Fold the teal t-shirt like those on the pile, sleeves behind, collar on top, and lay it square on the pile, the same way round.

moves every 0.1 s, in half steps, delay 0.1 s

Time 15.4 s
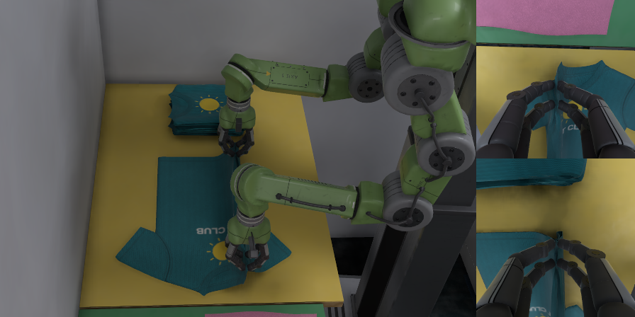C544 R516807571500600500600500506001t518494646i518510646m482509647r482492647e593744571 L522807478500600500400500494001t518508647i518491646m482493647r482510647e598744470

R466464498 L466464498
R466462500 L464464496
R466462500 L466464496
R468464498 L468464498
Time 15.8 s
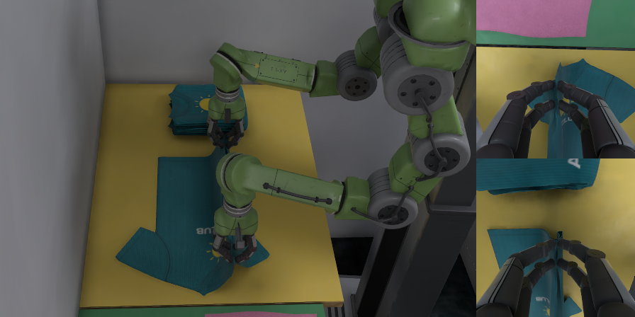C544 R508799571500600500600500506001t518494646i518510646m482509647r482492647e585743571 L514800478500600500400500494001t518508647i518491646m482493647r482510647e591744471

R470466498 L470466498
R474466498 L472466498
R476468498 L476466498
R476470498 L476468498
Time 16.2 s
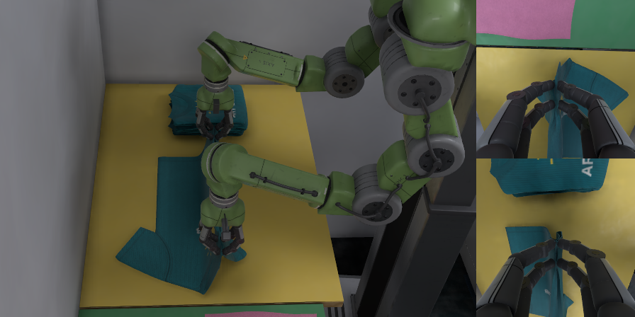C544 R501792570500600500600500506001t518494646i518510646m482509647r482492647e578741571 L507792477500600500400500494001t518508647i518491646m482493647r482510647e583743472

R476470498 L478470499
R478470499 L478472497
R480474499 L480474497
R482476499 L482476499
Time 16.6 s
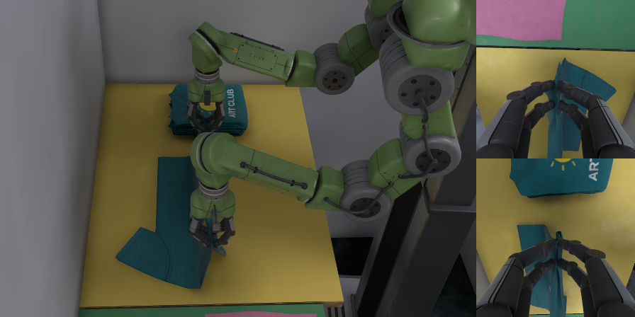C544 R496786570500600500600500506001t518494646i518510646m482509647r482492647e571739570 L502786477500600500400500494001t518508647i518491646m482493647r482510647e576740472

R484478499 L484478499
R486480499 L486480499
R490482501 L490484499
R496490500 L494490500
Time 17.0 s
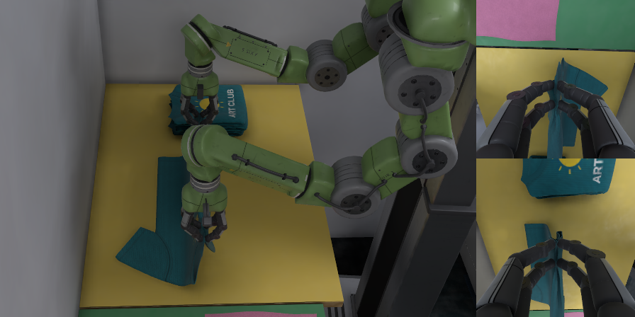C544 R492781569500600500600500506001t518494646i518510646m482509647r482492647e567737570 L498781477501600500400501494001t518508647i518491646m482493647r482510647e572738473

R500496500
hold
hold
R502500500
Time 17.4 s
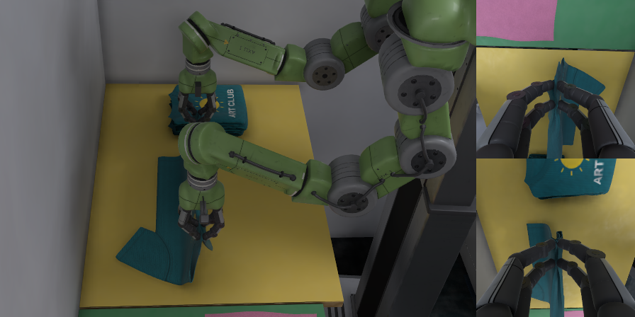C544 R491780569500600500600500506001t518494646i518510646m482509647r482492647e566736570 L497780477500600500400500494001t518508647i518491646m482493647r482510647e571738473

hold
L504498498
hold
hold
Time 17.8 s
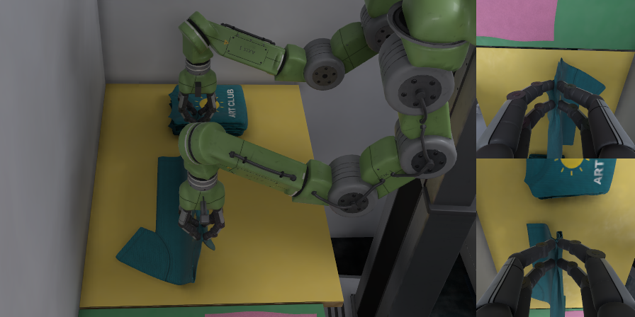C544 R491780569500600500600500506001t518494646i518510646m482509647r482492647e566736570 L497780477500600500400500494001t518508647i518491646m482493647r482510647e571738473

hold
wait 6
R504504500 L504504500500500502500
R506508500500500502500 L506508500
R506510500 L506510500
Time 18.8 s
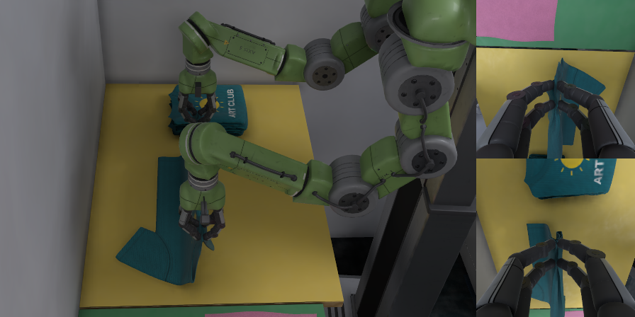C544 R491780569500600500600500506001t518494646i518510646m482509647r482492647e566736570 L497780477500600500400500494001t518508647i518491646m482493647r482510647e571738473

R506510500500500502500 L506510500500500502500
R508512501 L508512499
R510514501500500502500 L510514499500500502500
R510514503500500504500 L510514501500500504500
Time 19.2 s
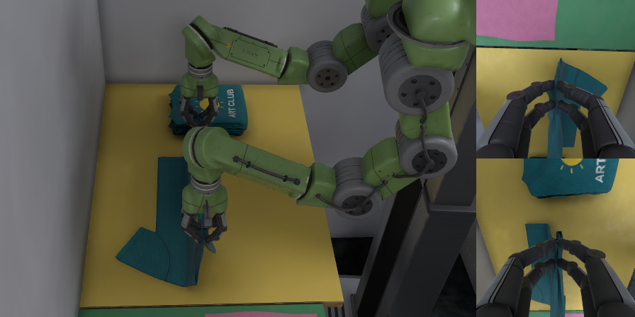C544 R492783569499600500600501506001t518494646i518510646m482509647r482492647e568738570 L498783477499600500400499494001t518508647i518491646m482493647r482510647e573740472

R512514501500500504500 L510514501500500504500
R512514501500500504500 L512514501500500504500
R512514501500500504500 L514514501500500504500
R516514501500500504500 L516514501500500504500
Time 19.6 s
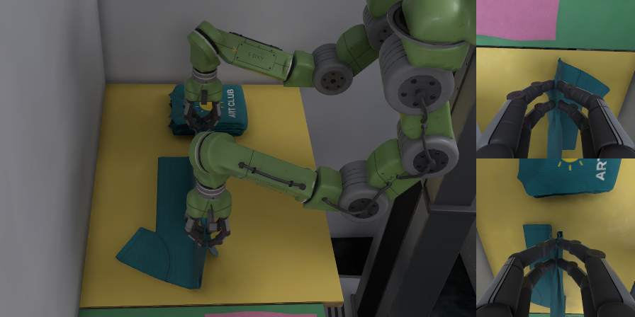C544 R494786570496600500600504506001t518494646i518510646m482509647r482492647e572740570 L500786477497600500400497493001t518508647i518491646m482493647r482510647e577741472

R518514501500500504500 L518514499500500504500
R522516501500500504500 L522516501500500504500
R524516502500500506500 L524516502500500506500
R524514502500500506500 L526516502500500506500
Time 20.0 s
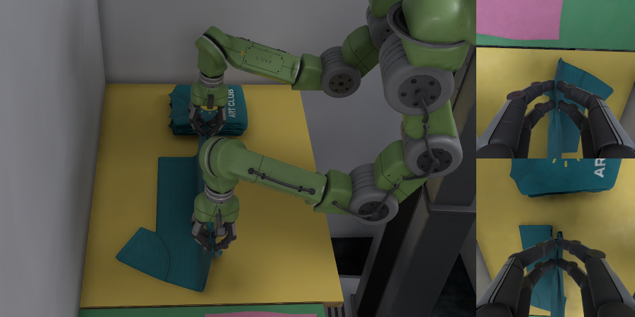C544 R497790570494600499600506506001t518494646i518510646m482509647r482492647e577742571 L503790477494600499400494494001t518508647i518491646m482493647r482510647e583743472

R526514502500500506500 L526514502500500506500
R528516502500500506500 L526516500500500506500
R528518502500500506500 L528516502500500506500
R528516502500500506500 L528518502500500506500
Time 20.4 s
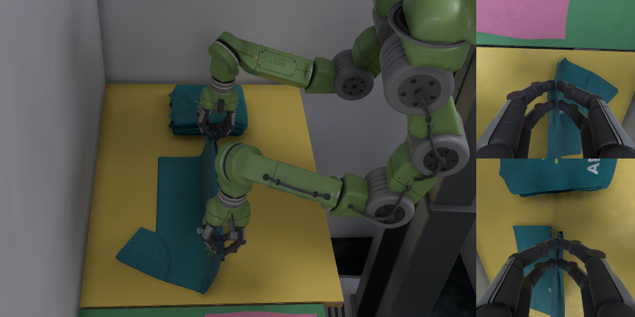C544 R503794570489599499599511506001t518494646i518510646m482509647r482492647e585743571 L509793477489599499401489493001t518508647i518491646m482493647r482510647e591744471

R528516502500500506500 L528518500500500506500
R526518502500500506500 L526516502500500506500
R526520502500500506500 L526518502500500506500
R524518502499500508500 L524520502499500508500
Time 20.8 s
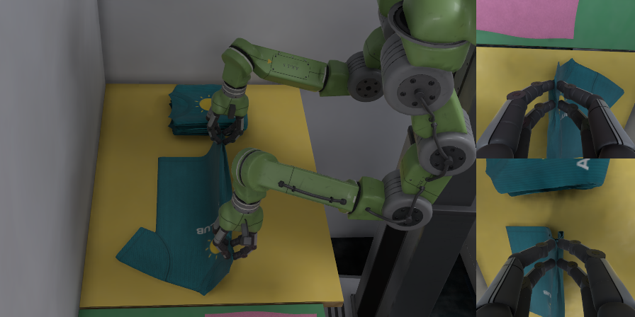C544 R508798570485599499599515506001t518494646i518510646m482509647r482492647e594744571 L514797478485599499401485493001t518508647i518491646m482493646r482510647e600744470

R524520504500500506500 L524520502499500508500
R524520504500500506500 L524520500499500508500
R524520502500500506500 L524520500499500508500
R522520501501500508500i500458469 L524520502500500506500
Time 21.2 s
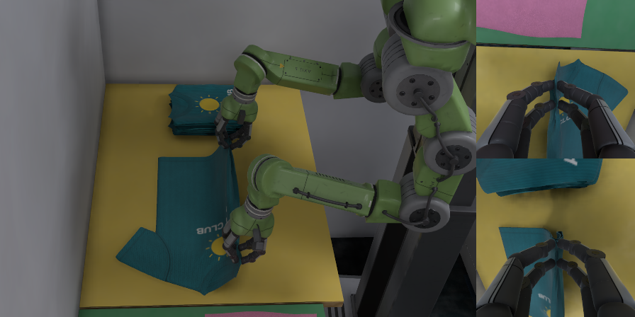C544 R513802571481598498598520506001t518494646i518510646m482509647r482492647e602744570 L519802478480598498402479494001t518508647i518491646m482493646r482510647e608743469

R522520501501500508500 L522520501500500506500
R522520501500500506500 L522520501499500508500
R522520501500500506500 L522520499499500508500m500542468
R520518501500500506500 L520518501502500506500
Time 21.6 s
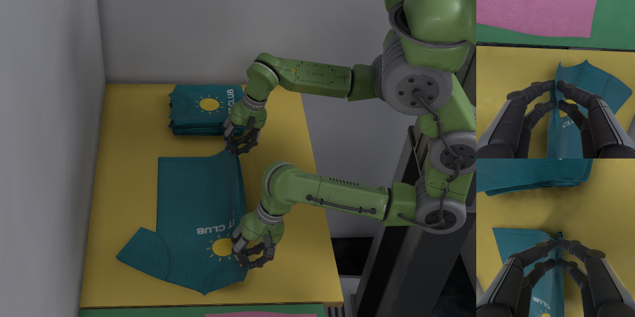C544 R518807571476597498597524506000t518494646i518510646m482509647r482492647e610743570 L524806478475597498403475494001t518508647i518491646m482493646r482510647e615741466

R520516501500500504500 L520516501502500506500
R518516501500500504500 L520516501500500506500
R520516501500500506500 L518516501500500506500
R518516501 L518516501500500506500
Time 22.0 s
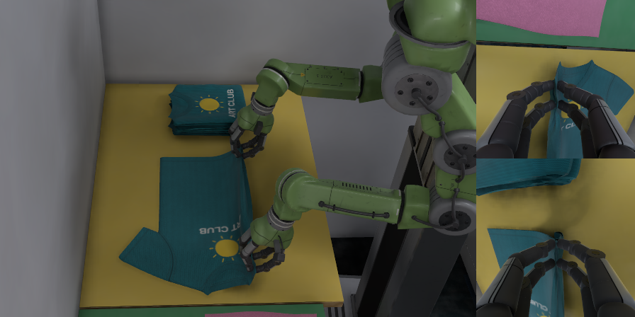C544 R522810571472596498596528506000t518494646i518510646m482509647r482492647e615742569 L528810479470596498405470493001t518508647i518491646m482493646r482510647e621739464

R516514501500500504500 L518514499500500504500
R516514501500500504500 L516514501500502504500
R514514501500500504500 L514514501500502504500
R514512503500500504500 L514514501500500504500
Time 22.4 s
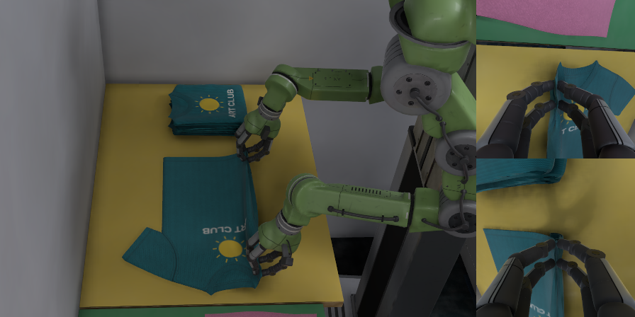C544 R525814571469595498595531506000t518494646i518510646m482508647r482492647e620740569 L532814479467594498406467494001t518508647i518491646m482493646r482510647e625737462

R514512503 L512512501500500504500
R512510501500500502500 L512510501500500504500
R510510501500500502500 L512510499500500504500
R510510501 L510508501
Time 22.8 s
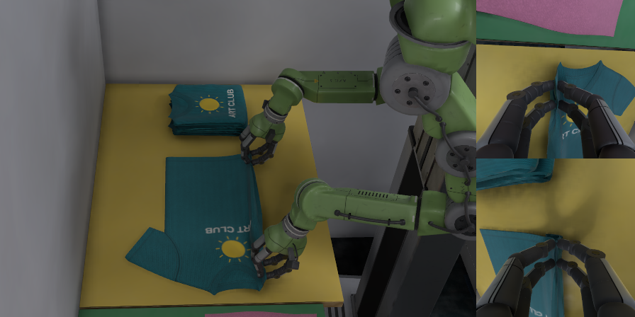C544 R528816572467594498594533506000t518494646i518510646m482508647r482492647e623739568 L534816479464593498407464494001t518508647i518491646m482493646r482510647e627736459

R510508501500500502500 L508508501500500502500
R504504502
hold
hold
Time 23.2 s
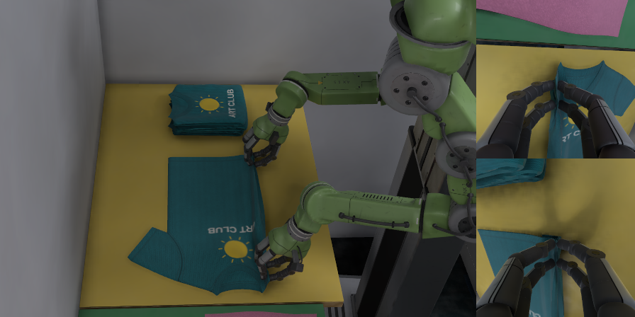C544 R530818572466594498594534506000t518494646i518510646m482508647r482492647e625738567 L536818479463593498407463494001t518508647i518491646m482493646r482510647e628735457

hold
hold
hold
L498500500
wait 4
R502500500t500529480i500460471m500459469r500541469 L502500500t500470480i500541471m500540470r500458469
R504500500t500516489i500473484m500473483r500527483 L504500500t500482489i500527484m500526483r500472482
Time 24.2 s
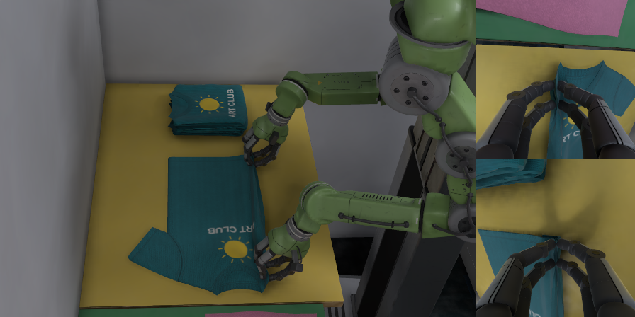C544 R530818572466594498594534506000t518494646i518510646m482508647r482492647e625738567 L536818479463593498407463494001t518508647i518491646m482493646r482510647e628735457

R506502500t500495498i500498497m500499496r500501496 L504500500t500503498i500501497m500500497r500497496
R506500500t500484501i500514501m500514500r500485500 L506500500t500515500i500486501m500484501r500512500
R506500500t500483501i500517501m500517500r500483500 L506500500t500516500i500482501m500481501r500514500
R506500500500500498500t500486501i500517502m500516501r500483501 L506498500t500514501i500484502m500482501r500516501
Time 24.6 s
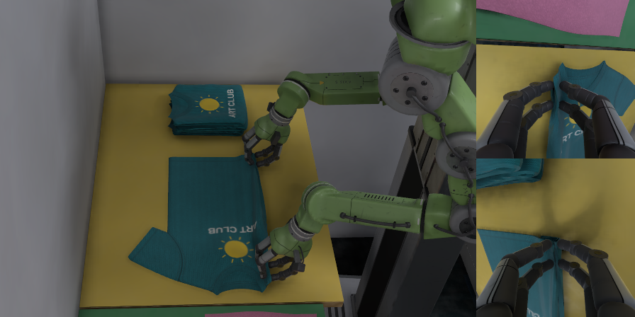C544 R531818572466594498594534506015t518483646i518514645m482515645r482485646e626738567 L537818479463593498407463494015t518517646i518486646m482486646r482515646e628735456

R508500501t500495500i500507501m500507501r500493501 L506498500t500504500i500493500m500493500r500507500
R508498501500500498500t501500500i500501501m500501501r500499501 L508500501i500499500m500499500r500501500
R508498501t500504499i500495499m500496499r500505499 L508498503m500502500
R508498503500500498500t500509497i500487496m500488496r500513496 L510498503
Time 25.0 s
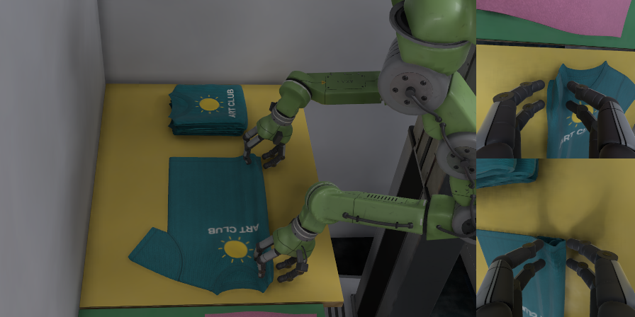C544 R533818572467594498594533506034t518475647i518525647m482525647r482475647e627737567 L539818479463593498407463494034t518525646i518475646m482475646r482525646e629734455

R510496503500500496500t500501500i500500499m500499500r500501500 L512496501500500498500
R512492501500500496500i500504501m500503501r500496501 L512492501500500496500
R512490501500500496500t500496502m500506502r500494502 L512490501500500496500
R512490501500500494500 L510490501500500494500
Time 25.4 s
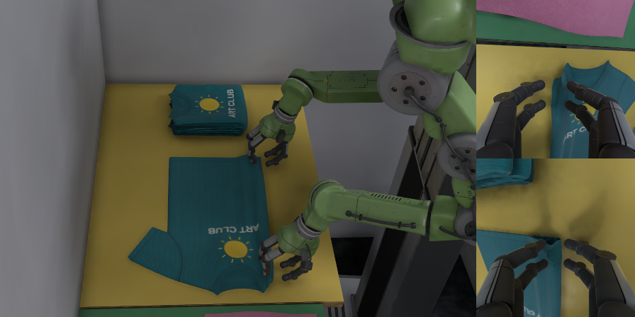C544 R535816572470595498595531506029t518477646i518522646m482522646r482478646e628737567 L541816479464593498407464494033t518524646i518476646m482476646r482524646e630733452

R508488501500500494500 L508488501501500492500
R506486500500500494500 L506484502501500492500
R504482500501500492500 L502482502501500492500
R502478500501500492500 L500478500501500492500
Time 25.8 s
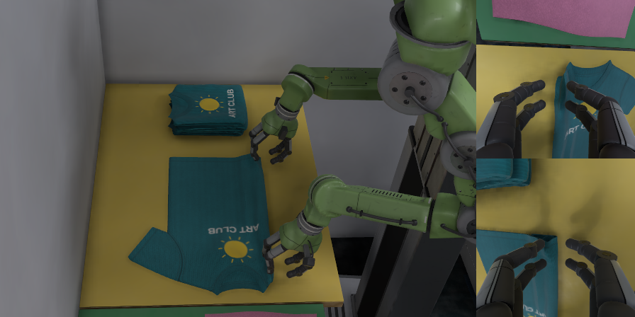C544 R538814572474596498596526506032t518476647i518524646m482524646r482477647e629736567 L543813480469595498405469494033t518524646i518476646m482476646r482524646e631732453

R500474500501500492500 L500474500501500490500
R500472500501500490500 L500470500501500486500
R500470500501500488500 L500468500501500486500
R498468500501500490500 L500468502501500486500
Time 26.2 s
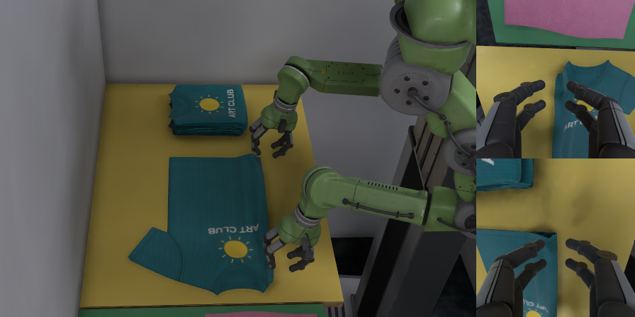C544 R538808572480598499598520506032t518476647i518524646m482524646r482477647e627736568 L544807480478597499403478494033t518524646i518476646m482476646r482524646e630733457

R498480500500500494500 L500480500
L498494500
hold
R500498500
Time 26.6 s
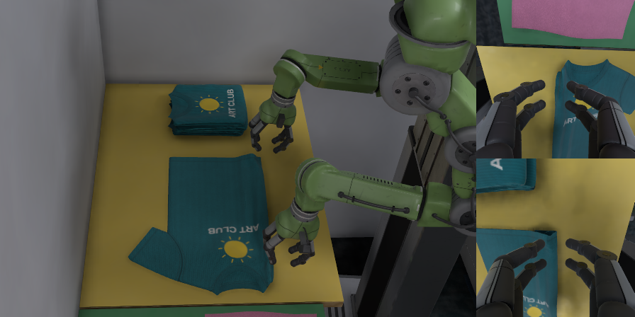C544 R538804572484599499598516507032t518476647i518524646m482524646r482477647e625736568 L544804480482598499402482494033t518524646i518476646m482476646r482524646e628734460

R498498500t500497500i500503500m500503500r500497500 L498500500t500503500i500497500m500496500r500503500
R486500499500500498500t500495500i500505500m500505500r500494500 L486500499500500498500t500505500i500495500m500495500r500505500
R474500500500500496500r500495500 L474500498498500494500
R464498500500500494500 L464498500498500494500
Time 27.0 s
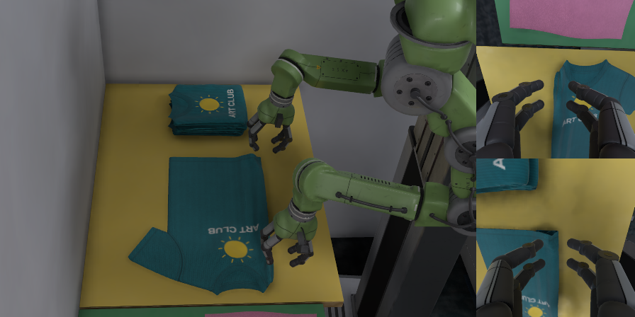C544 R536804572485599499599515507038t518473647i518527646m482527646r482473647e623737569 L542804479483599499402483494040t518528646i518472647m482472646r482527646e627734461

R460498497500500494500 L458498499500500494500
R456498495500500494500 L458498497501500492500
R456500497500500494500 L456498497500500494500
R454498497500500494500 L454498499500500494500
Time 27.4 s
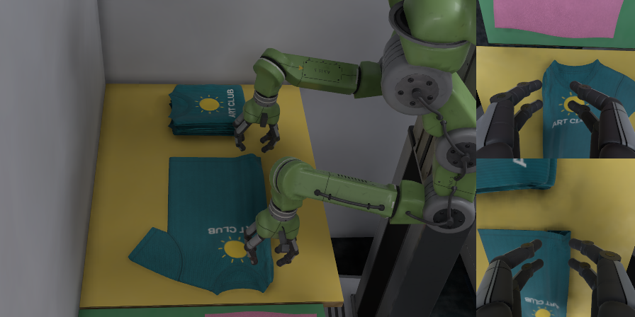C544 R527804572489599500599511507041t518471647i518529646m482529646r482471647e613741570 L533804479489599499401489494043t518529646i518471647m482471646r482529646e618739466

R452498497500500494500 L452498499500500494500
R452500497 L452500497500500494500
R450500495498500496500 L450500497500500494500
R450500497500500494500 L450502499500500494500
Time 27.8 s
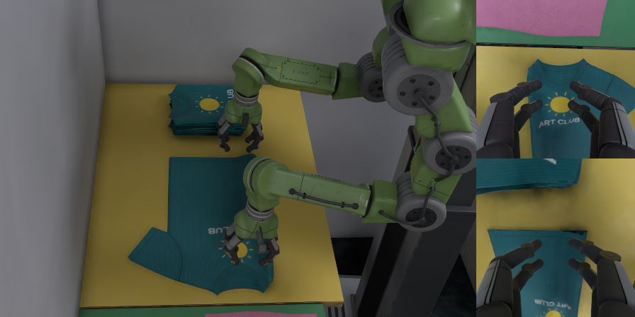C544 R517804571493600500600507507041t518471647i518529646m482529646r482471647e600744570 L523804479493600500400493494043t518529646i518471647m482471646r482529646e605743469

R450504497500500494500 L448504499500498494500
R448512495500500496500 L448510497
R448518497500500496500 L448516497500500496500
R450520497 L450522497
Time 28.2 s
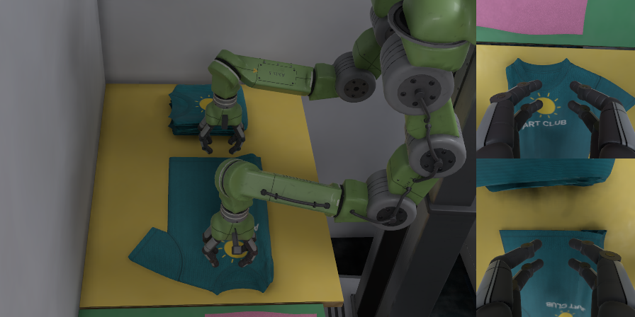C544 R505806570498600500600502507041t518471647i518529646m482529646r482471647e586745571 L511806478497600500400497493043t518529646i518471647m482471646r482529646e591745471

R456524495500500498500 L454524497500500498500
R466526496 L464526498500500498500
R474524498500500500500 L474524498
R484520499 L484522499
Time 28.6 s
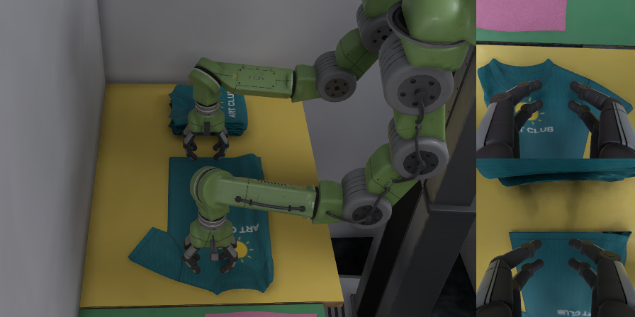C544 R496812569500600500600500507041t518471647i518529646m482529646r482471647e574745570 L502812478500600500400500493043t518529646i518471647m482471646r482529646e579746472

R492520499 L494520500
R496518500 L496518500
R498518500 L498520500
R498518500 L496516500
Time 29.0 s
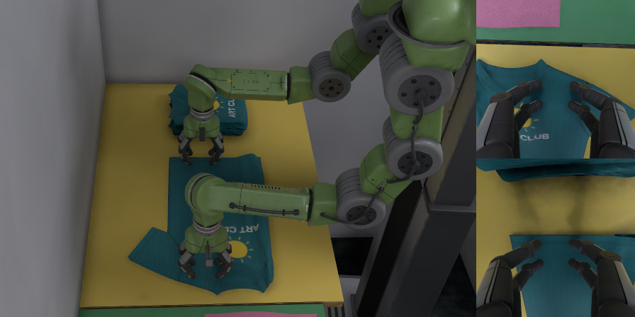C544 R494816569500600500600500507041t518471647i518529646m482529646r482471647e571745570 L500816477500600500400500493043t518529646i518471647m482471646r482529646e576746472

R498516500 L498516500
R500514500 L500514500
R502512500 L502512500
hold
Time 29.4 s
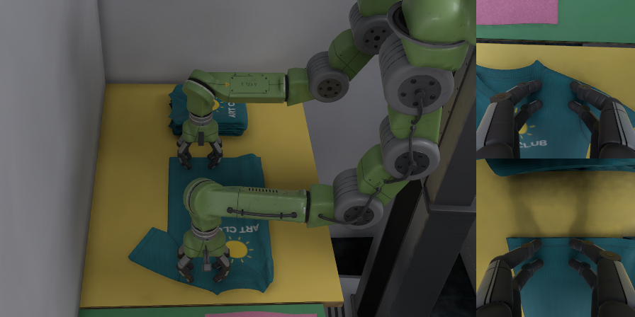C544 R493820569500600500600500507041t518472647i518529646m482529646r482471647e570745570 L499820477500600500400500493043t518529646i518471646m482471646r482529646e575747472

R504502500
Rt500499500 L502502500
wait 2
R504504500t500503500i500498500m500498500r500502500 L502502500t500498500i500502500m500502500r500498500
Rt500505500i500496500m500496500r500505500 L504504500t500496500i500504500m500504500r500496500
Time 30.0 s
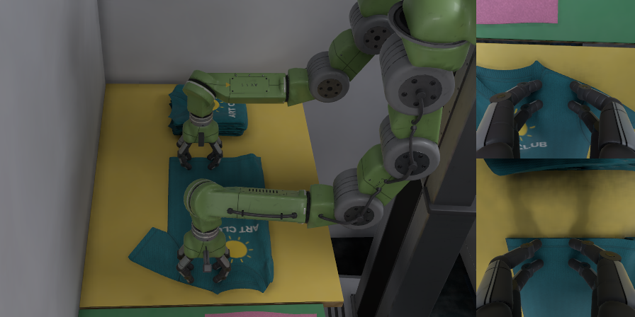C544 R493820569500600500600500507041t518471647i518529646m482529646r482471646e570745570 L499820477500600500400500493042t518529646i518471646m482471646r482529646e575747472

R506504500t500505500 L506504500t500496500
Rt500505500i500496500m500496500r500505500 Lt500496500i500504500m500504500r500496500
R506504500t500505500i500496500m500496500r500505500 L504504500t500496500i500504500m500504500r500496500
R508504501t500505500i500496500m500496500 L506504500t500496500m500504500r500496500
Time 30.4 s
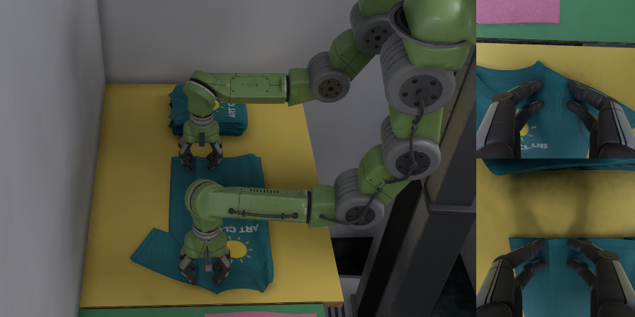C544 R494820569499600500600501507033t518477647i518525646m482525646r482476646e570745570 L499820478500600500400500493035t518525646i518474646m482474646r482526646e576747472

R508504501t500505500i500496500m500496500r500504500 Lt500496500i500504500m500504500r500496500
R508504501t500505500i500496500m500496500r500504500 L506504500t500496501m500504501r500496501
Rt500505500r500504500 L506504500t500496501i500503501r500496501
R508504501t500504500i500497500m500496500r500504500 L508504501t500495500i500503501m500504501r500496501
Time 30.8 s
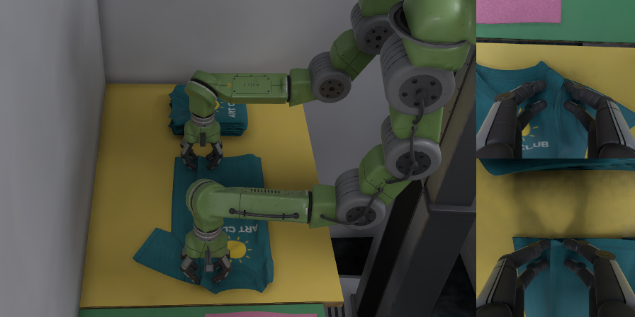C544 R494820569499600500600501507022t518483646i518521646m482521646r482480646e571745570 L500820478500600500400500493026t518520647i518478646m482478646r482521646e576747472

Rt500504501i500497501r500504501 L508504499t500494500i500504501m500505500r500495500
R506504500t500504501i500497501m500497501r500504501 L508504499t500494500i500505500m500505500r500494500
R508504501t500505500i500497501m500497501r500504500 L506504500t500494500i500505500m500505500r500495500
Rt500506500i500495501m500496501r500505500 L506504500t500494500i500505500m500505500r500495500
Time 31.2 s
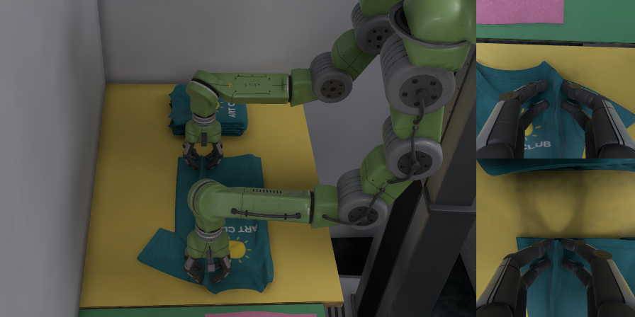C544 R495820569499600500600501507013t518488647i518517646m482517646r482485647e572746570 L501820478500600500400500493015t518514647i518483646m482483647r482516647e577747472

Rt500506500i500495500m500495500r500505500 Lt500494499i500504500m500505500r500495500
Rt500505500i500495500m500495500r500505500 Lt500494500i500504500m500505500r500495500
Rt500506500i500494500m500494500r500506500 Lt500495500i500505500m500505500r500495500
R504506500m500495500r500506500 Lt500495500m500505500r500495500
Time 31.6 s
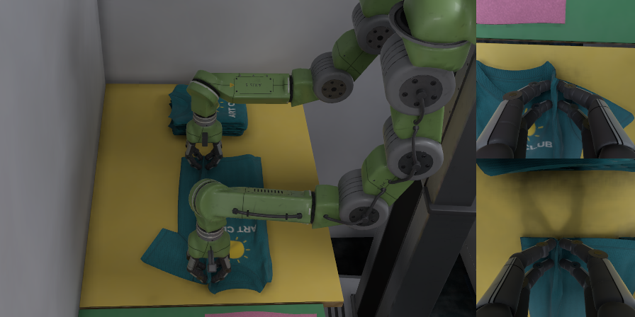C544 R496820569499600500600501507003t518494647i518513647m482513647r482490647e572746570 L501820478500600500400500493004t518507647i518487646m482488647r482510647e578747472

Rt500501499i500498499m500494500r500506500 Lt500494499i500506500m500506500r500495500
Rm500493499r500507499 Lt500498499i500501499m500507499r500494499
Rm500492499r500508499 Lm500502499r500493499
Rt500515493i500481492m500481491r500519490 Lt501491496i500511496m500511495r500490495
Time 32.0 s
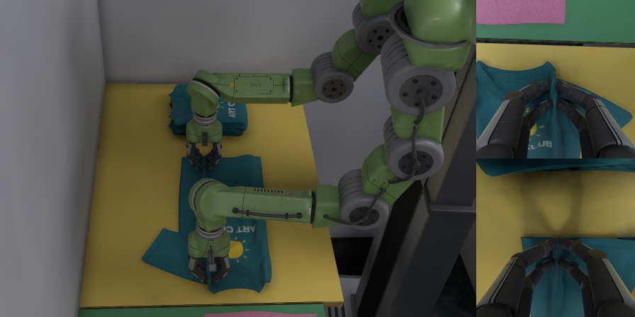C544 R496820569499600500600501507003t518494648i518513647m482511648r482493648e572746570 L501820478499600500400499493002t518505648i518487648m482490648r482508648e578747472

Rt500526485i500465480m500466478r500534477 Lt501480489i500528486m500528484r500473484
Rt500533477i500455468m500455465r500544463 Lt500470481i500541474m500542472r500461471
Rr500544464 Lt500467477i500545468m500546466r500457466
Lm500545466r500457466
